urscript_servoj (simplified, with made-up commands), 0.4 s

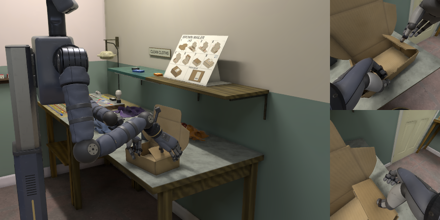R joints -2 24 -19 114 4 -69 83, 484 -188 97, 22 47 -85, 74 -65 -17, 56, tips 14 12 124, 21 83 125, 4 82 125, -12 83 121, -28 85 109. L joints 26 23 -81 108 -4 -66 98, 363 -56 47, -6 -40 -91, -100 -2 7, 0, tips 16 -39 124, 19 -52 124, 5 -50 124, -12 -46 121, -28 -50 110. Torso joints 789. Base. Camera -126 -1492 651, 40 89 -24, 91 -41 0
right: servoj([-0.0318, 0.4173, -0.3397, 1.9853, 0.0704, -1.2032, 1.4406])
right: rq_move(106)
right: set_thumb([0.014, 0.012, 0.124])
right: set_index([0.021, 0.083, 0.125])
right: set_middle([0.004, 0.082, 0.125])
right: set_ring([-0.012, 0.083, 0.121])
right: set_little([-0.028, 0.085, 0.109])
left: servoj([0.4453, 0.4047, -1.4148, 1.8789, -0.0696, -1.1442, 1.7021])
left: rq_move(255)
left: set_thumb([0.016, -0.039, 0.124])
left: set_index([0.019, -0.052, 0.124])
left: set_middle([0.005, -0.050, 0.124])
left: set_ring([-0.012, -0.046, 0.121])
left: set_little([-0.028, -0.050, 0.110])
set_torso([0.789])
set_base([0.000, 0.000, 0.0000])

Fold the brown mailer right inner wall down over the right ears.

right: servoj([0.0202, 0.2112, -0.3782, 1.8322, -0.1977, -1.3484, 1.6927])
right: rq_move(98)
right: set_thumb([0.017, 0.009, 0.124])
left: servoj([0.4443, 0.3987, -1.4182, 1.8570, -0.0551, -1.1357, 1.6988])
left: set_thumb([0.020, -0.073, 0.105])
left: set_index([0.020, -0.036, 0.117])
left: set_middle([0.005, -0.041, 0.120])
left: set_ring([-0.012, -0.043, 0.119])
set_base([0.000, 0.000, 0.0001])
